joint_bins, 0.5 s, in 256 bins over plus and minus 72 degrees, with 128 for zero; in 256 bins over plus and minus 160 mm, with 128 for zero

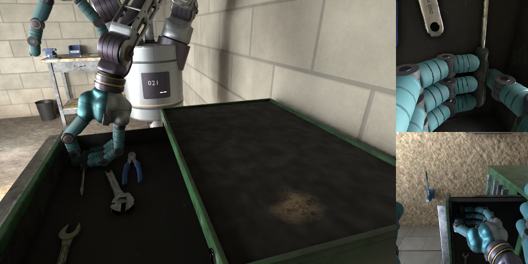R joints 2 10 -2 118 -25 53 -78, 533 -298 337, 0 0 -100, 0 100 0, 202, tips 0 -119 232, 37 116 235, 0 116 235, -37 116 235. L joints -18 74 5 72 -14 33 127, 745 -261 10, 3 -31 -95, 9 -94 32, 13, tips 0 53 235, 37 13 213, 0 12 213, -37 12 213. Torso joints 199. Camera 1471 -111 395, -89 23 -40, 26 97 -1

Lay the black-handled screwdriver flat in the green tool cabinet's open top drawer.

128 128 128 128 128 128 128 255 128 128 128 128 128 128 128 128 128 128 128 128 128 128 128 128 128 128 128 61 128 161 129 128 117 136 128 115 137 128 118 136 128
